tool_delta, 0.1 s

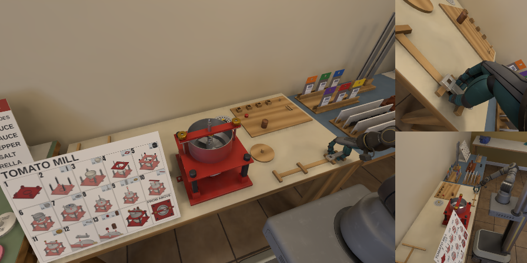R 515 608 480, 0 100 0, -38 0 93, 20, tips 13 23 105, 18 55 105, 3 55 106. Base. Camera 1409, -4 68 73, 100 6 0

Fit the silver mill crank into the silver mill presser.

R500500500500500500489t500507500i500495500m500494500
